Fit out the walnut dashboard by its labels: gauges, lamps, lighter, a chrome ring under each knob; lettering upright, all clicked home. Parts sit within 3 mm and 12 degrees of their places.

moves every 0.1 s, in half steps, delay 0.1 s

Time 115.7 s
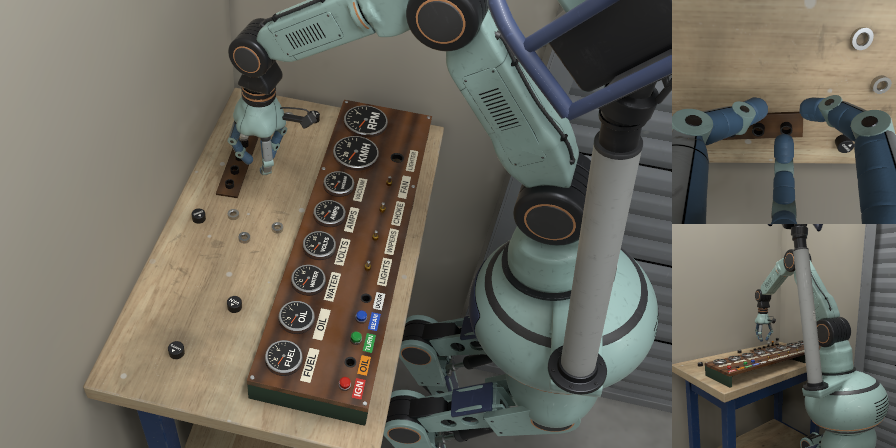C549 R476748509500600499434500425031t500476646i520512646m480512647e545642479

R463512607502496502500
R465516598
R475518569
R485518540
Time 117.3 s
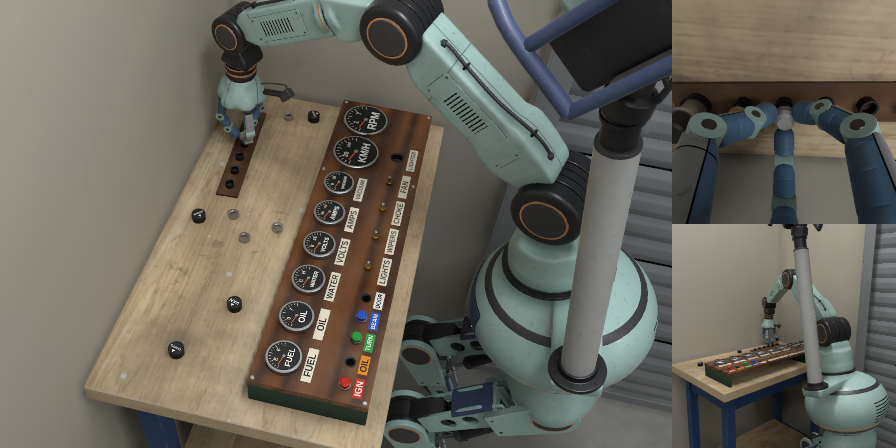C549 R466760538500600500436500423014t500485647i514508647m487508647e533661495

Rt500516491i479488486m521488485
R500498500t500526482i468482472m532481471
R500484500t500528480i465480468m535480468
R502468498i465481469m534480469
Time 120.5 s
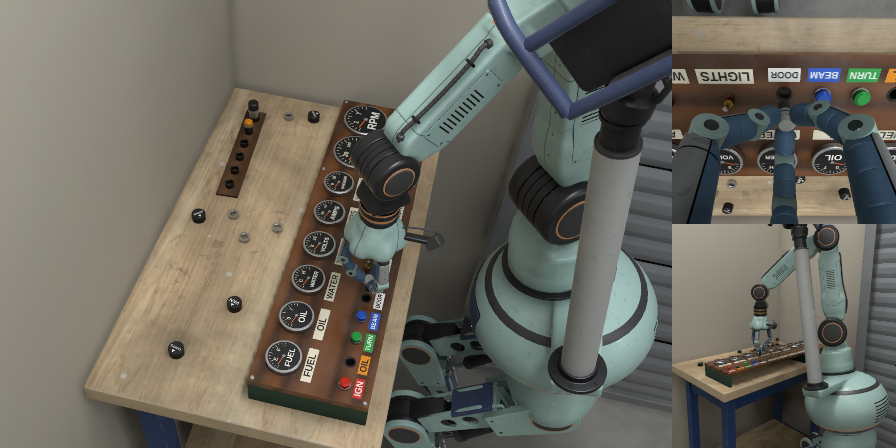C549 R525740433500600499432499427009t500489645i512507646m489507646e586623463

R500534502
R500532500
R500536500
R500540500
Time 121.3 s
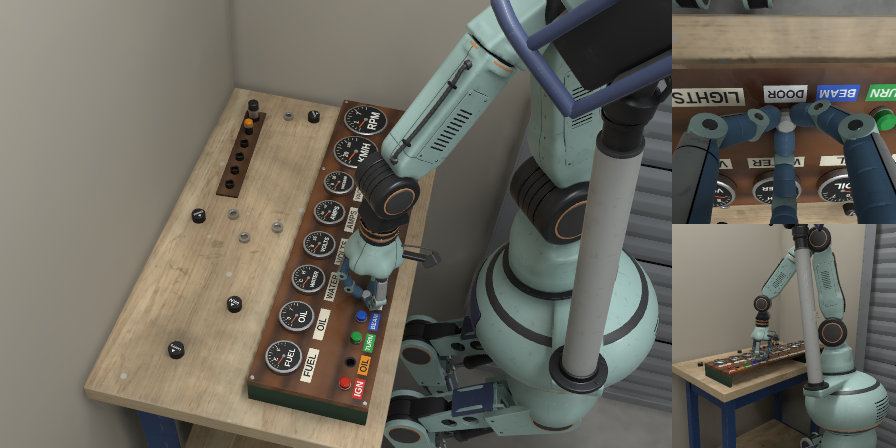C549 R525752433497600496432495427009t500489644i512507645m489507645e579624460

R500520500
R500512500
R500504500
R500498500
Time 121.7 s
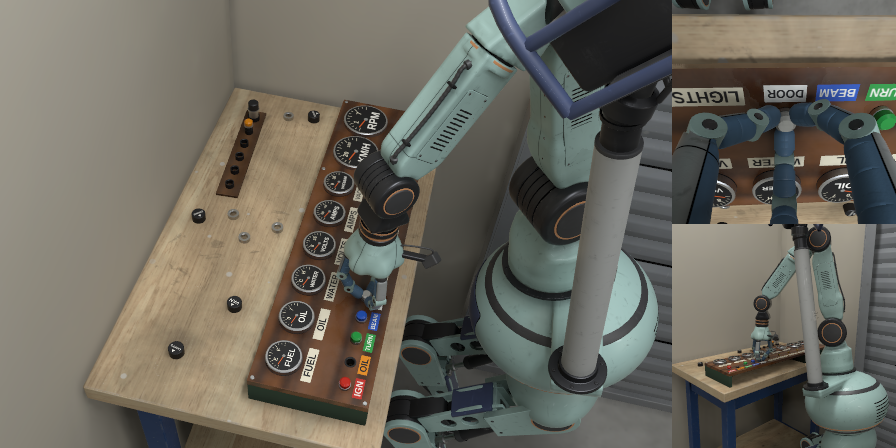C549 R525752433497600497432496427009t500488644i512507645m489507645e579624460

R500498500
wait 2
R500498500t500514492i481489488m519489487
R500494500t500500499i499500500m501500500
R500480500t500498500i502501500m498501500
R499466504t500496500i503502500m497502500
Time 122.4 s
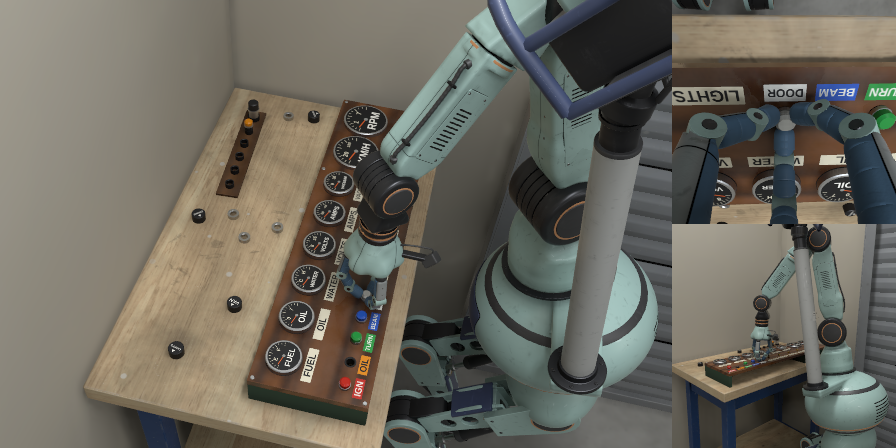C549 R525751433498600497432496427011t500487645i513507646m488507646e579624461

R489462523t500492501i506504500m493504500
R476466547t500492502m492504501
R461478574t500494501
R450492595t500496501i503502501
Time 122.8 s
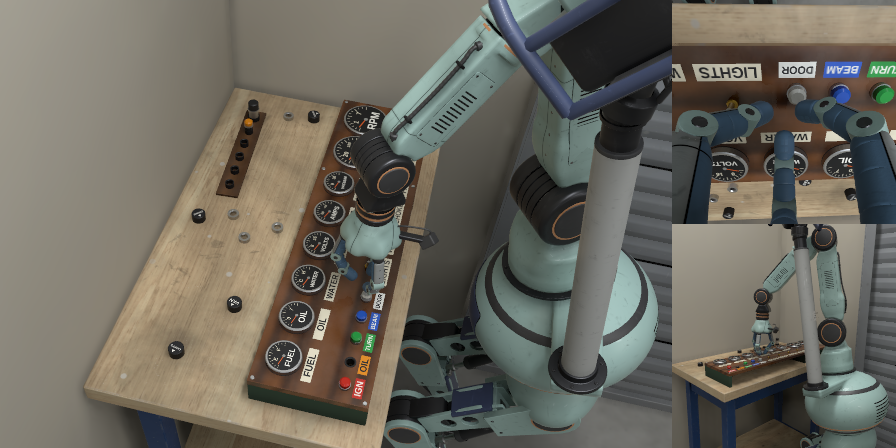C549 R522744438498600497432496427024t500480646i518510646m483510646e585623462

R446502605502502500500m498501500
R446506607504502499500
R445508609
R445510609
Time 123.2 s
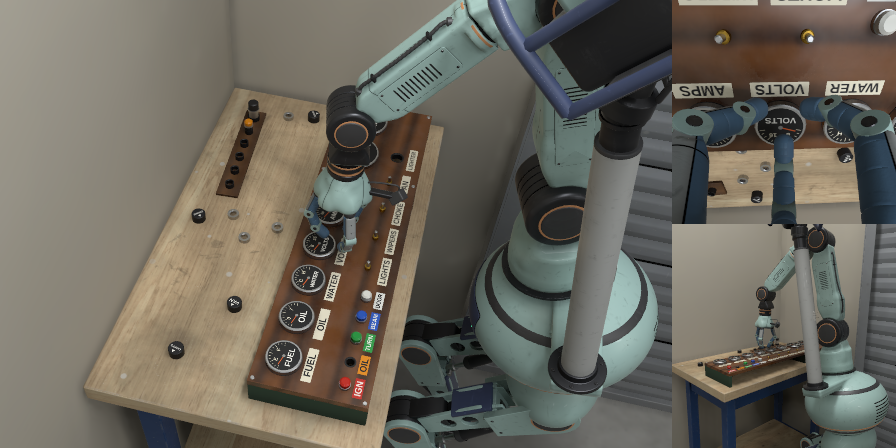C549 R511743461498600497432496427031t500476647i521512647m479512646e579624462

R443512611504502499500
R443512609
R445512609
R445510609
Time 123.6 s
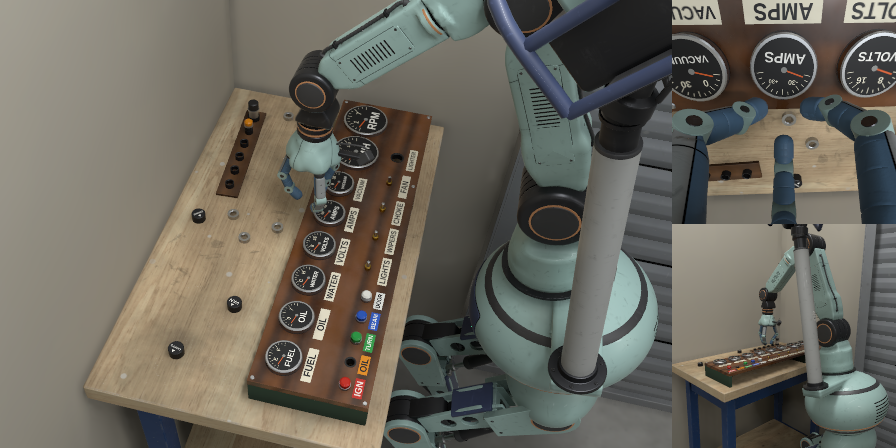C549 R499745484499600497431498428031t500476647i521512647m479512646e566628467

R443510609
R443512609504502499500
R445512609
R443512611
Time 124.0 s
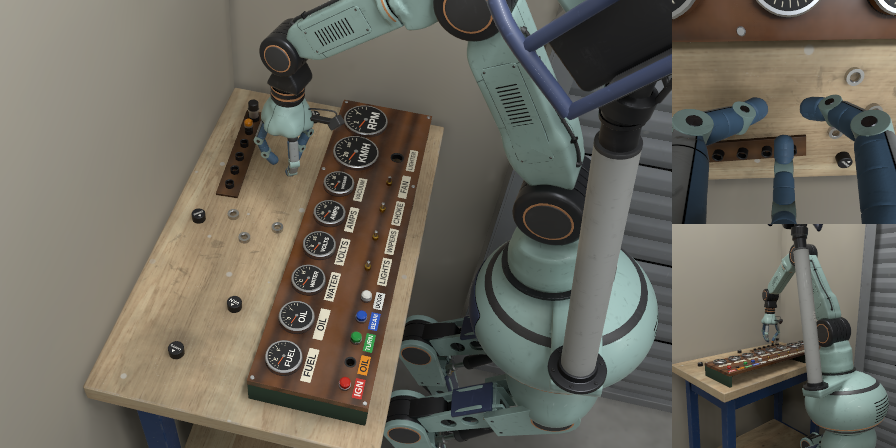C549 R487747508500600498431498428031t500476647i521512647m479512646e553636476

R444512607
R444512607504500501500
R447514602
R453516591
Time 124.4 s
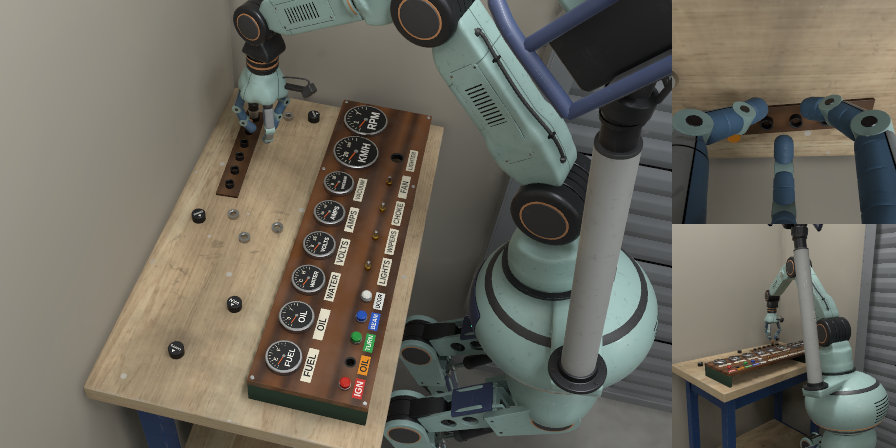C549 R475749532500600499430499428031t500476647i521512647m479512646e541649489

R466516567
R478512540
R489506517
hold
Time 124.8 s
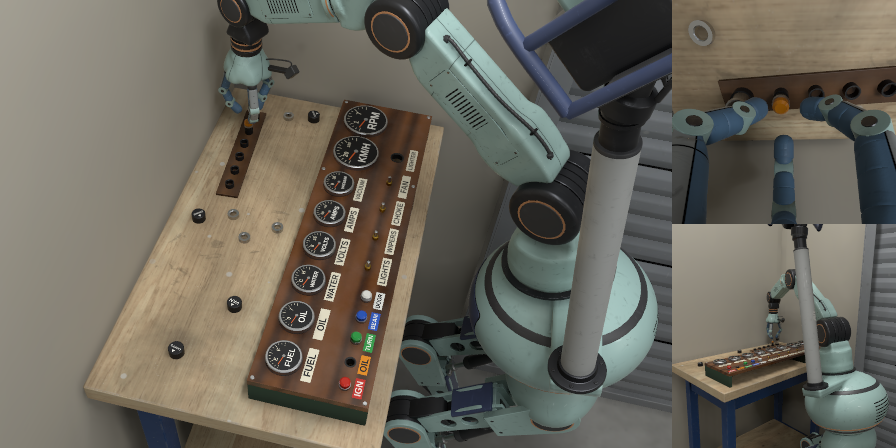C549 R468752548500600500430500428031t500476647i521512647m479512646e535662499

R500500500
R500500500500502500500
hold
hold
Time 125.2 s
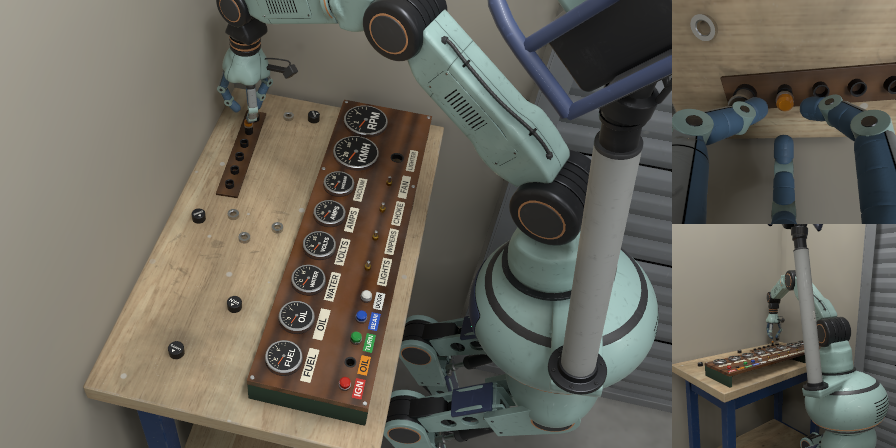C549 R468752548500600500430500429031t500476647i521512647m479512646e535662499

R500518498t500505500i495497500m504498500
R502536498
R502538500t500505500i495497500m504498500
R500528500t500505500i495497500m504498500
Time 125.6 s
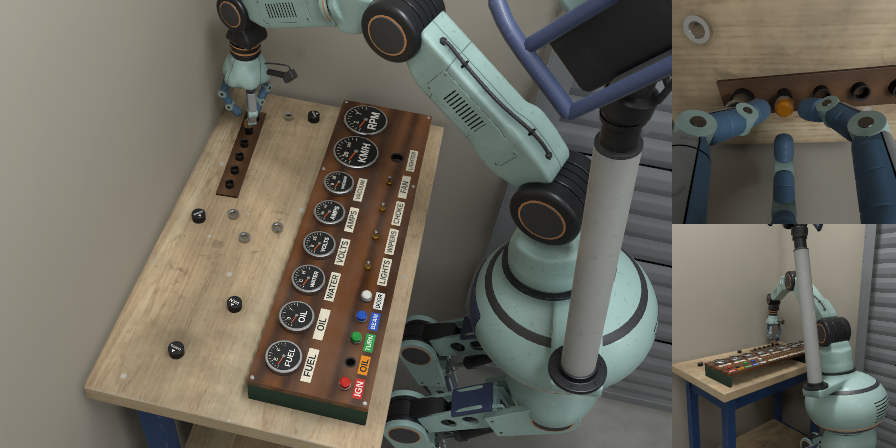C549 R468756548500600500430500429025t500480647i518510647m481511647e534663499

R500514500t500505500i495497500m504498500
Rt500505500i495497500m504498500
R500500500t500505500i495497500m504497500
Rt500501500i498499499m501499500
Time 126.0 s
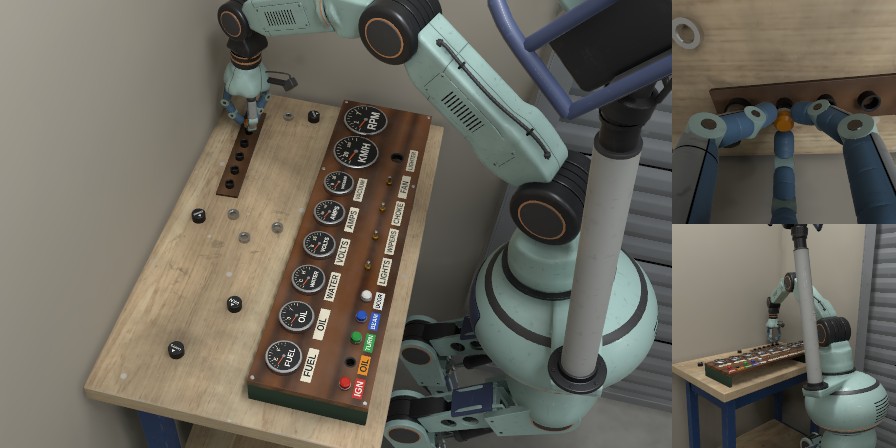C549 R468760548500600500430500429015t500485647i513507647m485509647e533665500

Rt500512494i484491490m515491491
R500498500t500523486i471484477m528484479
R500484500t500530479i464479466m536480468
R502466498i465480467
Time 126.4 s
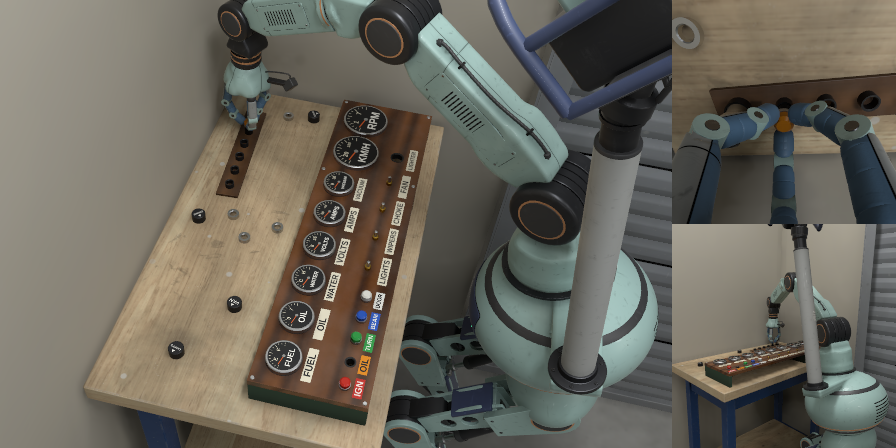C549 R468760548500600500430500429010t500487646i511506646m487507646e533665500

R505450485t500527481i465480468
R510442465m534480470
R522448435
R533456410
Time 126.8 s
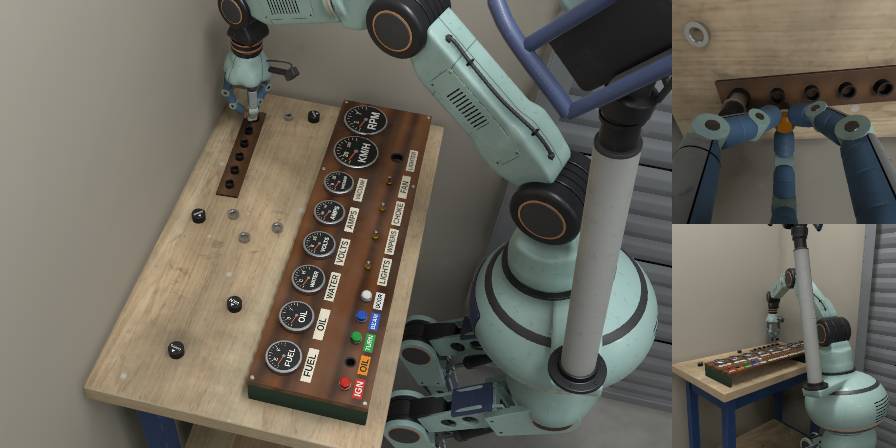C549 R469750544500600500430500429009t500489645i511506646m487508646e536658496

R538470395500502498500
R540482386
R541490384
R541494384498502500500
